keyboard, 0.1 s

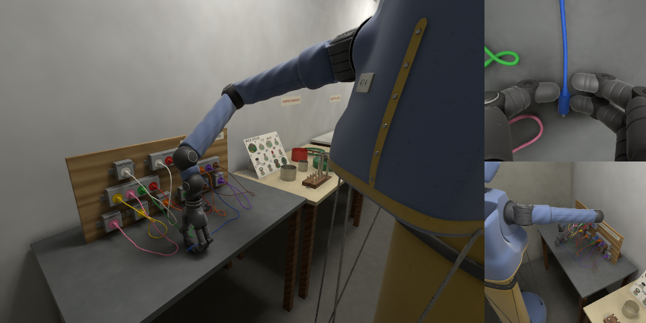R -187 608 778, -3 100 -5, 78 -1 -62, 12, tips 0 -18 158, 15 17 159, -15 17 160. Base. Camera 610, 0 31 95, 100 0 0

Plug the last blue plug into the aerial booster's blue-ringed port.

> x6 middle 0 -1 0
